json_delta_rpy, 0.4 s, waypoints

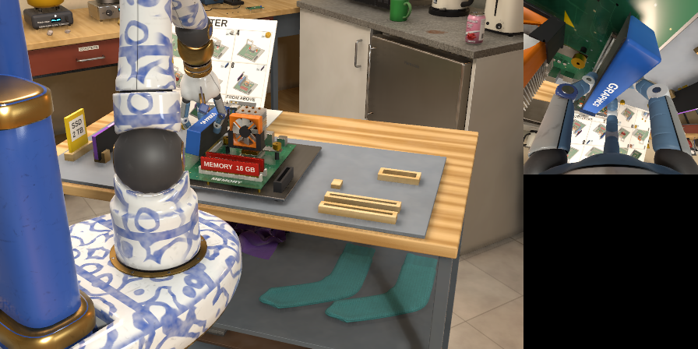R 445 293 101, 26 23 -94, -37 92 13, 41, tips 0 -30 153, 22 15 149, -23 17 151. Base. Camera -520 -761 638, 67 61 -43, 67 -74 -2

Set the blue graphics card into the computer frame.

{"arm": {"position": {"x": 0.0, "y": 0.1, "z": 2.9}, "rotation": {"roll": 0.0, "pitch": 0.0, "yaw": 0.1}, "grip": 0.18, "thumb": {"thumb_x": 0.0, "thumb_y": 18.5, "thumb_z": -4.9}, "index": {"index_x": -4.0, "index_y": -11.8, "index_z": -2.3}, "middle": {"middle_x": 7.8, "middle_y": -13.5, "middle_z": -3.5}}}
